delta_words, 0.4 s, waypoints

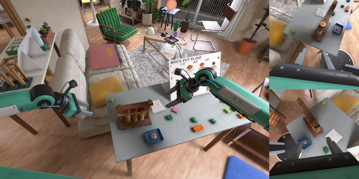R 176 534 425, -56 82 8, 20 3 98, 78. L -230 538 365, 49 82 30, 52 0 -86, 49. Base. Head 7 47. Camera 1550, 0 73 68, 100 0 0

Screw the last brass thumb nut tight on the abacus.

R right 3 near 1 tipaway 2 ccw 2 tipleft 1 L right 0 B500500500 E499500
